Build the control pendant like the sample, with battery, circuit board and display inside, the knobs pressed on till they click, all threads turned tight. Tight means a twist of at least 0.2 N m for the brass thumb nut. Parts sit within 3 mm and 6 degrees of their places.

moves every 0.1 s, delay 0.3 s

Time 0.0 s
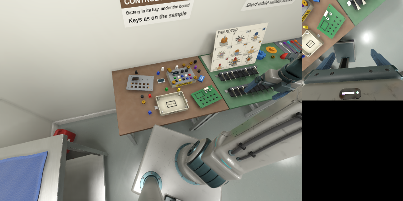C562 R630623325500600501594500467110e571521275

hold
B500500497
B500500489
B500500478
B500500466
R501500499 B500500455
B500500446
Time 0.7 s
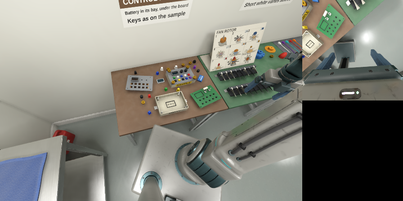C562 R630623325500600501594500467110e571521275

B500500438
B500500432
B500500426
B500500421
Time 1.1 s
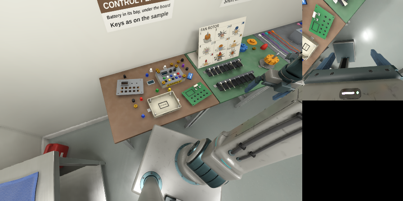C562 R630623325500600501594500467110e571521275

R501500499 B500500418
B500500417
B500500417
B500500418
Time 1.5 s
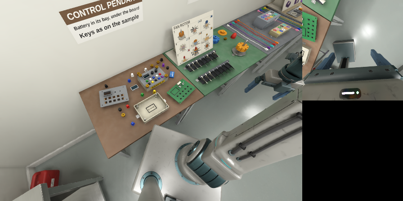C562 R630623324500600501594500467110e571521275

B500500421
B500500427
B500500434
R499500501 B500500441
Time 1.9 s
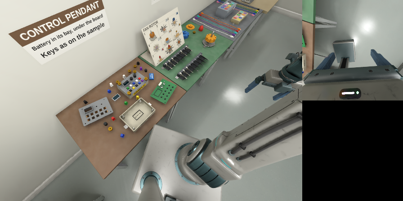C562 R630623324500600501594500467110e571521275

B500500449
B500500459
B500500470
B500500481
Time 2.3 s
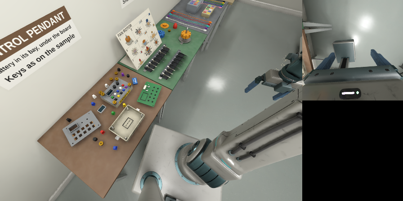C562 R630623325500600501594500467110e571521275

R499500500 B501500492
R499500501 B507500499
B521500501
B537500501
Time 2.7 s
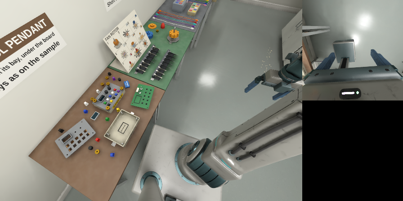C562 R630623325500600501594500467110e571521275

B550500501
B556500501
B558500500
B553500500
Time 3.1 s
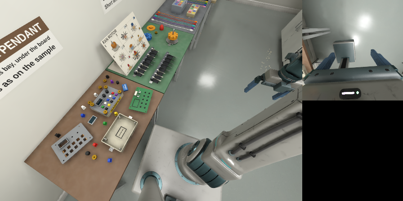C562 R629623325500600501594500467110e571521275

B544500500
B529500500
B513500500
B502500504
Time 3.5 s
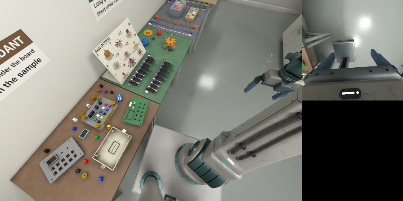C562 R629623325500600500594500467110e571521274

B499500512
B499500522
B500500532
R499500500 B500500541
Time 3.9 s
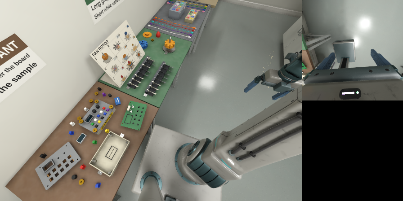C562 R630622325500600501594500467110e571521275

B500500550
R499500501 B500500557
B501500563
B500500569
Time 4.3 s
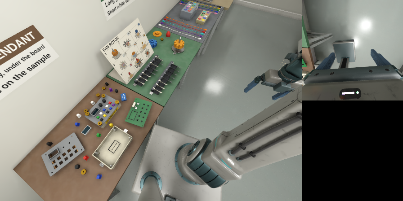C562 R629623325500600501594500467110e571521275

B500500574
B500500579
B500500582
R500500501 B500500585
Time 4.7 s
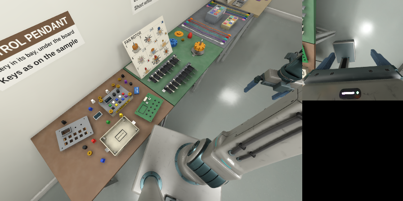C562 R629623325500600501594500467110e571521275

B500500586
B500500586
B500500584
B500500582
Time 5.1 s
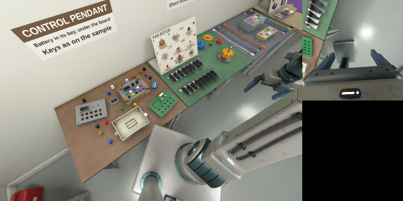C562 R629623325500600501594500467110e571521275

B500500579
B500500575
B500500569
B500500562
